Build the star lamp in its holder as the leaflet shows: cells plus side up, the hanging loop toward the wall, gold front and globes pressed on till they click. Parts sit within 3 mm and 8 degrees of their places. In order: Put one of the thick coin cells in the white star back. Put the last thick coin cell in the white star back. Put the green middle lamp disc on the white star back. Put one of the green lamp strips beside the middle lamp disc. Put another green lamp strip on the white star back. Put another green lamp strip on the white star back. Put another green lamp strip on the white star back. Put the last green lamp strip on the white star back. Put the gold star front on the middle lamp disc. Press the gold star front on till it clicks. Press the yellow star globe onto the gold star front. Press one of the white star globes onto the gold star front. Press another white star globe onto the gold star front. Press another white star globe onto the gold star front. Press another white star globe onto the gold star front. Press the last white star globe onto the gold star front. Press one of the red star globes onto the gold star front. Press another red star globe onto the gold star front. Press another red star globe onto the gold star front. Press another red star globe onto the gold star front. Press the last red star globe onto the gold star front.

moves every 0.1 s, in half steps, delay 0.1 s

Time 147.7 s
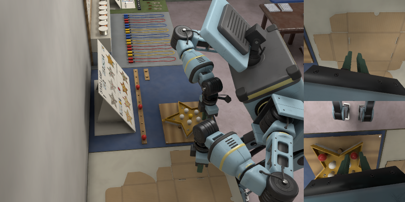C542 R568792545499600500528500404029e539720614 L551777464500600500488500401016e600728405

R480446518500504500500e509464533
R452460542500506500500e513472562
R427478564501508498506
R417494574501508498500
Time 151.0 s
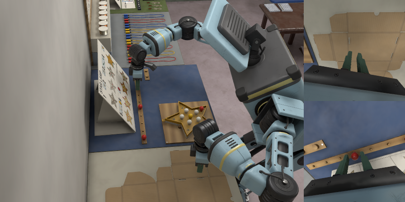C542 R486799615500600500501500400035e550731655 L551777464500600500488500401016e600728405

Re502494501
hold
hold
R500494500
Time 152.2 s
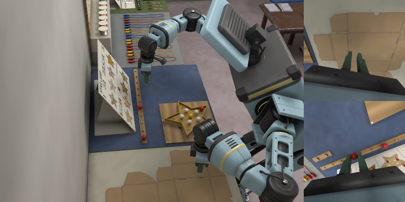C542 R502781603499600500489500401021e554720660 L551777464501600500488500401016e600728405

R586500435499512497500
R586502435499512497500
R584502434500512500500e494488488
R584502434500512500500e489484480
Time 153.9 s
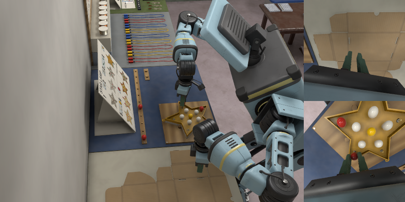C542 R543791573500600500467500406021e547721648 L551777464500600500488500401016e600728405

R500516500
R500514500
R500514500
R498514499e498498496
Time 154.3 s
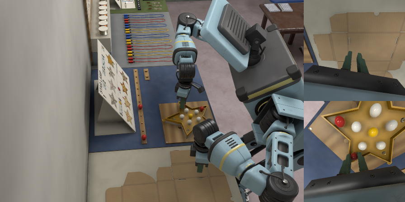C542 R543794573500600500467500406021e547723648 L551777464500600500488500401016e600728405

R498518499e498502496
R498518499
R500516500
R500508500
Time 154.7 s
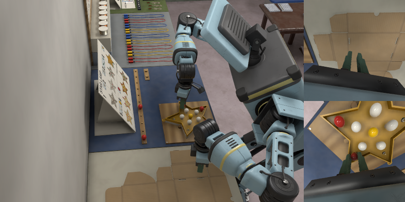C542 R543794573500600500467500406021e547722648 L551777464500600500488500401016e600728405

R500500500
R500498500
hold
hold
R500498500500500500510
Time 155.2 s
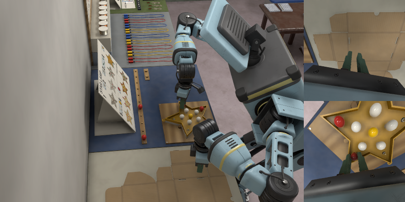C542 R543794573500600500467500406021e547722648 L551777464500600500488500401016e600728405

R500498500500500500508
hold
hold
R500486500
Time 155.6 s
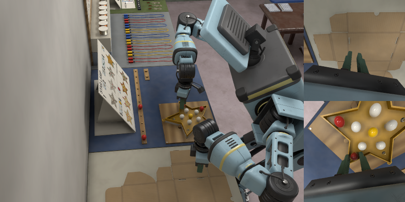C542 R543794573500600500467500406029e547722648 L551777464500600500488500401016e600728405

R500462500
R480450501500498500500
R444458503500496500500
R413476506498496499506e499494494
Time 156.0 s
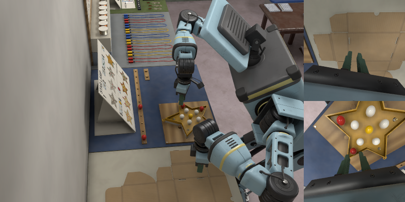C542 R538785573500600500469500405029e548718649 L551777464500600500488500401016e600728405

R398494507500496500500e494500488
R395502508500496500500
R395506505500496500500
R395506505500496500500
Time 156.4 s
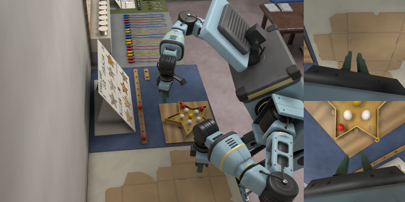C542 R516785574501600500471500404035e546720645 L551777464500600500488500401016e600728405

R395506505501496503500e481512460
R401510507501496503500e480514455
R409516505502496501500e483518454
R432526504500496500500e486520461
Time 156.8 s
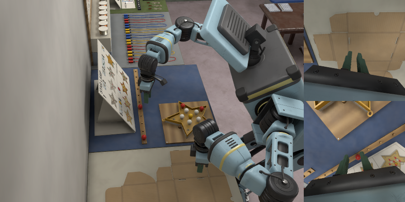C542 R494787575501600500474500403035e542723635 L551777464500600500488500401016e600728405

R466532501
R490526500
R500512500501500503500
hold
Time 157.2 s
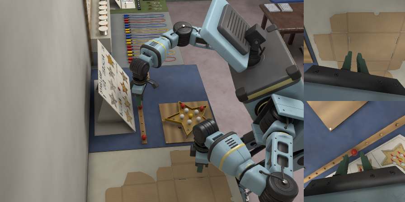C542 R490792575501600500475500403035e541726632 L551777464500600500488500401016e600728405

hold
hold
R498514499
R498528499
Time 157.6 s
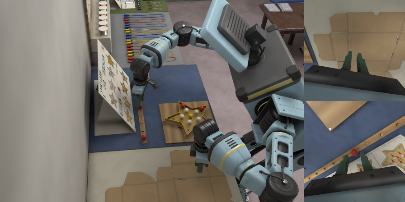C542 R490793575500600500475500403035e541727632 L551777464500600500488500401016e600728405

R500534500
R500528500
R500516500
hold
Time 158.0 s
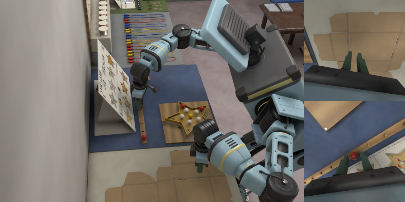C542 R490799575500600500475500403035e540730632 L551777464501600500488500401016e600728405

hold
R500500500500500500475
hold
hold
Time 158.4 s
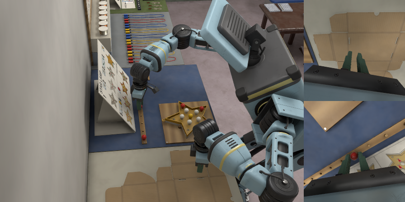C542 R490799575500600500475500403021e540730632 L551777464500600500488500401016e600728405

hold
R500496500
R500476500
R504450498
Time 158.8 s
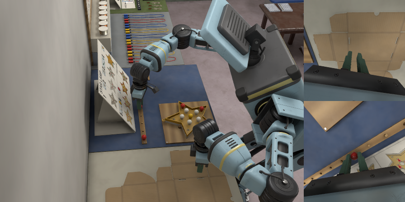C542 R490797575500600500475500403021e540729632 L551777464501600500488500401016e600728405

R522432489e508456510
R543430476
R564452464
R579478455
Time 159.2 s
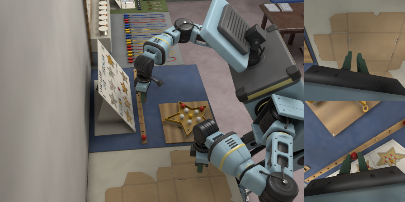C542 R498784571500600500475500403021e542721634 L551777464500600500488500401016e600728405

R587496451
R588500449e500488493
R590502447e499484484
R588502449500498500500
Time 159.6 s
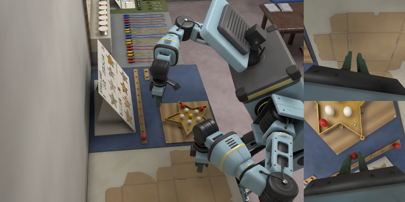C542 R517783560500600500475500403021e542718633 L551777464500600500488500401016e600728405

R579512455
R565524462
R537532477
R513530492
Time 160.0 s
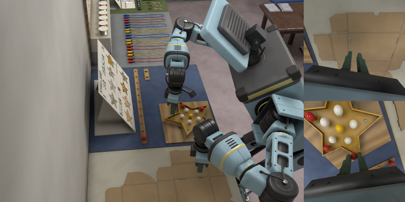C542 R531787553499600500476500403021e541719628 L551777464501600500488500401016e600728405

R501518498
R500508500
hold
hold
R499508502
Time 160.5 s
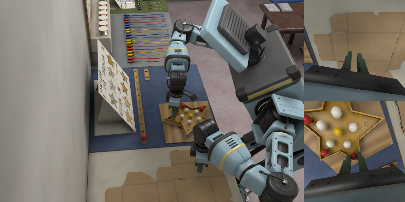C542 R531790552500600500476500403021e540721628 L551777464500600500488500401016e600728405

R501516503
R501518503
R500516500
R498514499
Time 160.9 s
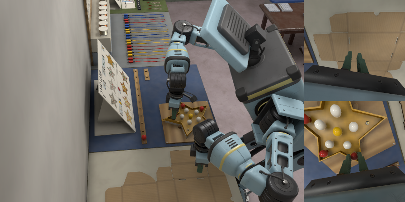C542 R531793553500600500476500403021e540723628 L551777464500600500488500401016e600728405

R500514500
R500514500
R500520500e499502497
hold
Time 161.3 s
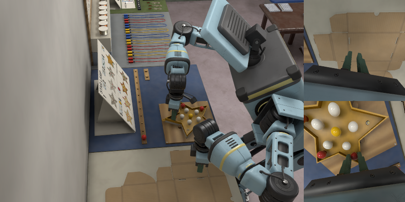C542 R531794553499600500476500403021e540723628 L551777464500600500488500401016e600728405

hold
R500510500
R500502500
R500500500
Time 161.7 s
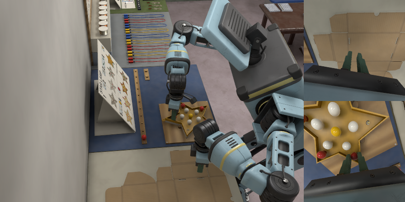C542 R531794553499600500476500403021e540722628 L551777464501600500488500401016e600727405

hold
hold
R501500498500500500510 L483502518500496500519
R501494498500500500508 L464506541500494500500
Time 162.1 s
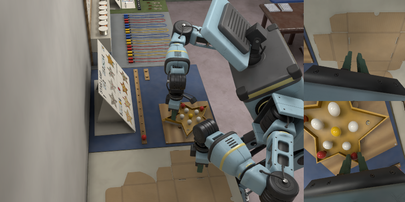C542 R531794553499600500476500403026e540722628 L550777465500600500489500401019e598727406

R499472502 L446510560500492500500
R500448507 L438512572500490500500
R506438533 L434512578500490500500
R512442567 L433512580502490501500e408486563
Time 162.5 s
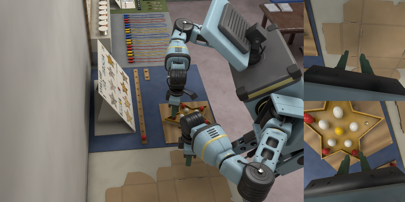C542 R532785555499600500476500403029e542718631 L537780479501600500496500400035e578724415

R514462592 L431510579501490503500e417488564
R516482603 L432512577499490502500
R520492608 L434514578500490500500
R517492609 L432512577502490501500e435496574
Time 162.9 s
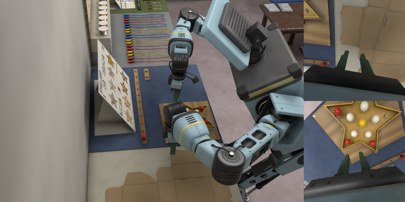C542 R535779577499600499476499403029e550715652 L522782496501600499503499400035e560723430

R517492609501500498500e568504595 L432510577502490501500
R519492610e575502588 L432510577501490503500
R518490607e580506582 L432510577501490503500
R517492602e583512577 L433514576500490500500
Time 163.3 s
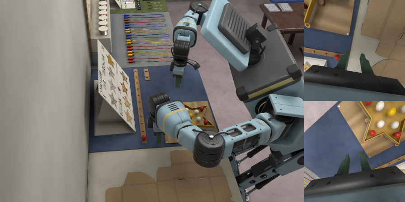C542 R539777600500600500476499403029e566717672 L507784512500600500511500401035e548723448

R514494582 L438516572500490500500
R511496558 L448522561501490503500
R504498529 L466528535501494503500
L488530511
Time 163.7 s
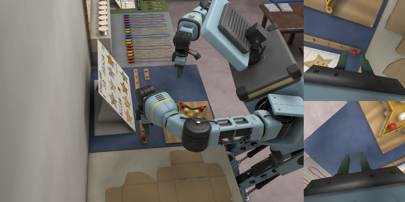C542 R541776614500600499476499403029e578719681 L496789524500600500517500402035e541726464

L497520498
hold
hold
hold
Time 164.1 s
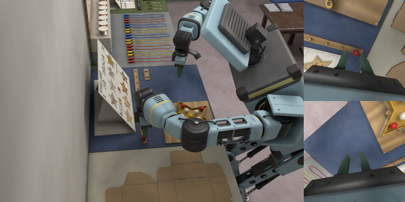C542 R541776614500600500476500403029e577719681 L495791524500600500517500402035e541728464

L498502492500498500500
L496506485
L496514488501498498500
L499520494
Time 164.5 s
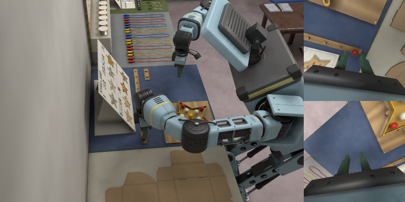C542 R541776614500600500476500403029e577719681 L495793522500600500519500402035e541729463

L500522500
L500520500
L500512500
L500506500
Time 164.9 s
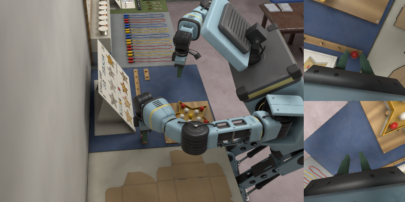C542 R540776614500600500476500403029e577719681 L495797522501600500519500402035e541731463

hold
L500500500499500502475
hold
L500500500500500500500
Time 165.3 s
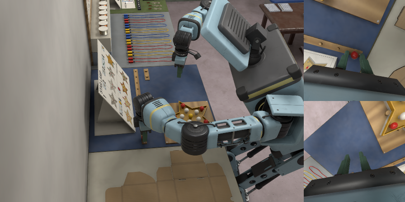C542 R540776614500600500476500403029e577719681 L495797522500600500519500402022e541731463

hold
L500500500
hold
L500486500500498500500
L502458501500496500500
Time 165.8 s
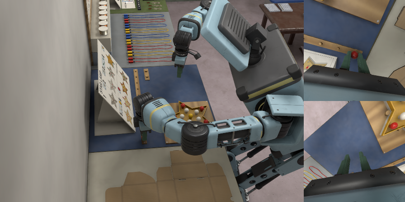C542 R540776614500600500476500403029e577719681 L495797522500600500519500402021e541730463

L519438504500492500500
L546430510500488500500
L576446516500484500500
L595472521500484500500e510472478
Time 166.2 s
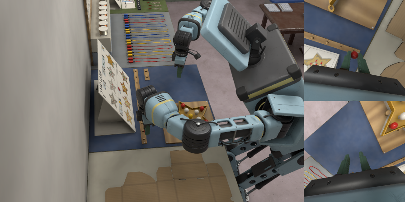C542 R540776614500600500476500403029e577719681 L501784524499600500526500403021e543723459

L605494524499484497500e508480481
R500500500 L607500525499482497500
L607502525499482497500
L608498526501484498500
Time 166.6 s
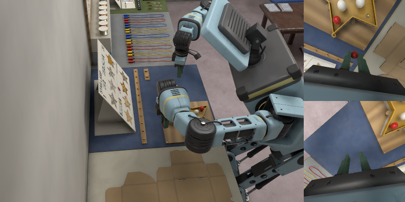C542 R541776614500600500476500403029e577719681 L523782529500600500538500408021e544720456

L605506524501484498500
L593516523500484500500e494494515
L568526518500488500500e493500517
L535532509501492498500
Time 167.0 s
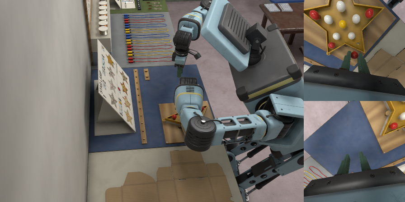C542 R541776614500600500476500403029e577719681 L544784535499600500549500413021e543719459

L511528502
L500514500
hold
hold
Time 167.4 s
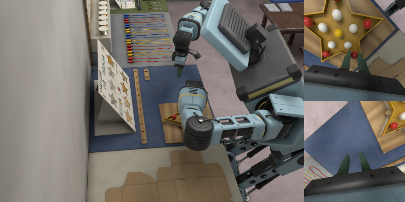C542 R540776613500600500476500403029e577719681 L547789535500600501551500414021e543721460

hold
L496502495
L494504491
L496508492
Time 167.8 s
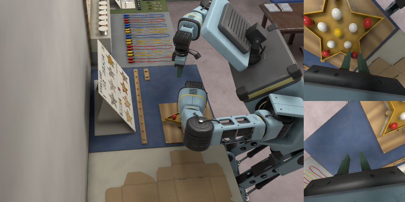C542 R541776614500600500476500403029e577719681 L546789534500600501551500414021e543722459

L498512499
L500514500
L500514500
L500514500
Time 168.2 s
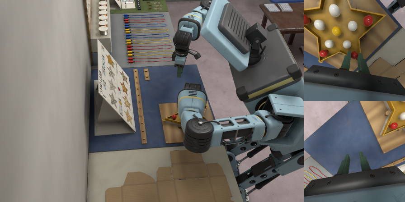C542 R541776614500600500476500403029e577719681 L546792534500600500551500414021e543723459

L500514500
L500516500
L500520500
L500520500
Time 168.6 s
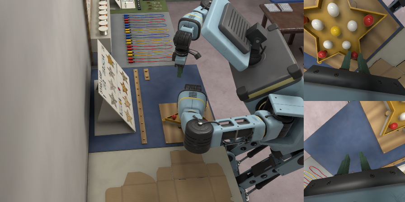C542 R541776614500600500476500403029e577719681 L546793534500600501551501414021e543724459

hold
L500510500
L500502500
L500500500
hold
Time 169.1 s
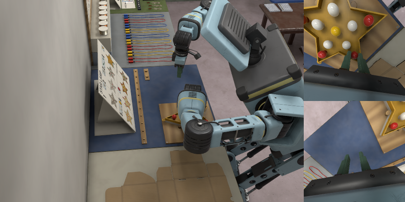C542 R541776614500600500476500403029e577719681 L546793534500600501551500414021e543724459

hold
L500500500500500500510
L500500500500500500508
hold
hold
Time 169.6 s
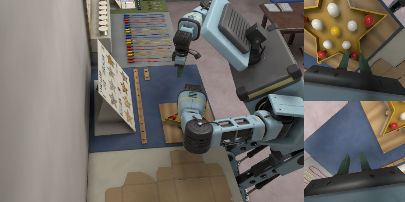C542 R541776614500600500476500403029e577719681 L546793534500600501551501414029e543724459

L500486500
L500462500
Re500500500 L501444481e512462482
L504440452
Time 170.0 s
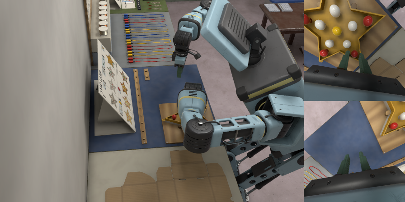C542 R540776614500600500476500403029e577719681 L546788534500600501551501414029e544720457

L509450424
L510470405497500501500
L510482398
L511486399e567498406
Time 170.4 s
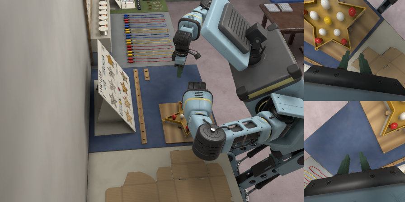C542 R541776613500600500476500403029e577719681 L548779517499600500551500414029e555717438

L511488410
L508490432
L504494459
hold
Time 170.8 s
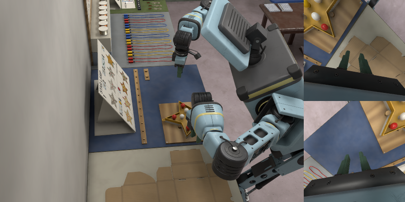C542 R541776613500600500476500403029e577719681 L551776500500600500551500414029e567718424

L499500497
hold
hold
hold
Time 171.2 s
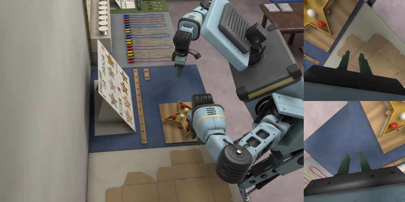C542 R541776614500600500476500403029e577719681 L551776499500600500551500414029e567718424

hold
hold
hold
hold
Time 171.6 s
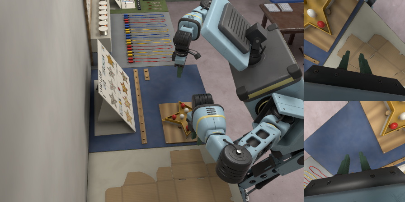C542 R541776614500600500476500403029e577719681 L551776499500600500551500414029e567718424

hold
hold
hold
hold
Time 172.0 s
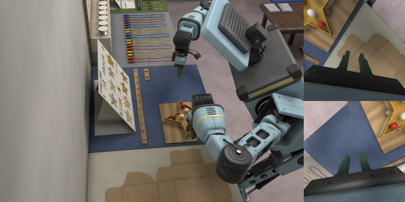C542 R541776614500600500476500403029e577719681 L551776499500600500551500414029e567718424

done
